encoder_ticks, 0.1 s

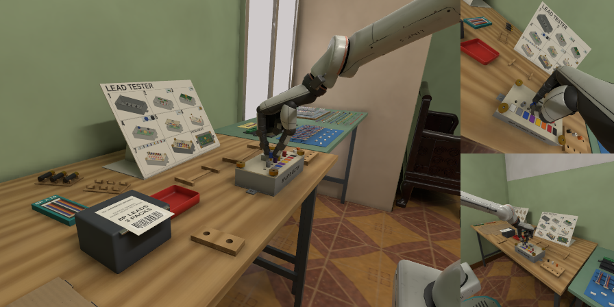R joints 30 -12 123 21 41 -59, 525 -166 99, 7 0 -100, 100 -4 7, 0, tips 21 51 176, 23 79 178, 9 64 90, -15 61 80, -31 59 72. Torso joints 319. Base. Camera 255 513 317, 49 -82 -31, -85 -52 2
2390,1914,3451,2292,2514,1373,0,21,51,176,23,79,178,9,64,90,-15,61,80,-31,59,72,319,0,0,2048

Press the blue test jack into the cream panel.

2389,1914,3450,2292,2515,1373,0,24,72,169,26,59,170,9,63,90,-15,61,80,-31,59,72,320,0,0,2048
